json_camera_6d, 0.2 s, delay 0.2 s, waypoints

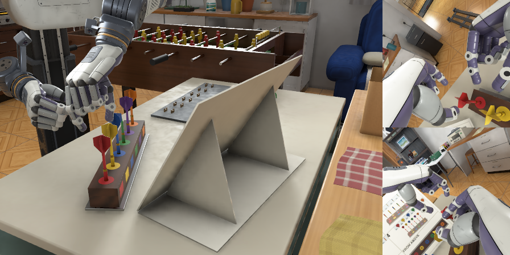R -229 -37 754, 96 26 8, -4 40 -92, 7, tips 15 31 124, 15 63 126, 7 43 74, -10 40 66, -22 39 59. L -183 -15 694, 12 95 30, 66 -30 68, 28, tips 15 -17 124, 15 -76 125, 6 -44 74, -10 -41 66, -22 -39 59. Base. Camera 448, 0 -92 -40
{"right": {"position": [-0.229, -0.037, 0.754], "rotation": [0.273, -0.879, -0.391, -0.037, 0.396, -0.917], "gripper": 0.007, "thumb": [0.015, 0.031, 0.124], "index": [0.015, 0.063, 0.126], "middle": [0.007, 0.043, 0.074], "ring": [-0.010, 0.040, 0.066], "little": [-0.022, 0.039, 0.059]}, "left": {"position": [-0.183, -0.015, 0.694], "rotation": [-0.737, -0.113, 0.666, 0.664, -0.303, 0.684], "gripper": 0.028, "thumb": [0.015, -0.017, 0.124], "index": [0.015, -0.076, 0.125], "middle": [0.006, -0.044, 0.074], "ring": [-0.010, -0.041, 0.066], "little": [-0.022, -0.039, 0.059]}, "base": [0.000, 0.000, 0.000]}

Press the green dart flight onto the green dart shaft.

{"right": {"position": [-0.229, -0.037, 0.754], "rotation": [0.267, -0.882, -0.388, -0.031, 0.394, -0.919], "gripper": 0.009, "thumb": [0.015, 0.031, 0.124], "index": [0.016, 0.063, 0.126], "middle": [0.007, 0.043, 0.074], "ring": [-0.010, 0.040, 0.065], "little": [-0.021, 0.039, 0.059]}, "left": {"position": [-0.183, -0.015, 0.694], "rotation": [-0.737, -0.112, 0.666, 0.664, -0.303, 0.684], "gripper": 0.028, "thumb": [0.015, -0.017, 0.124], "index": [0.015, -0.077, 0.125], "middle": [0.006, -0.044, 0.074], "ring": [-0.010, -0.041, 0.065], "little": [-0.021, -0.039, 0.059]}, "base": [-0.023, 0.051, -0.083]}
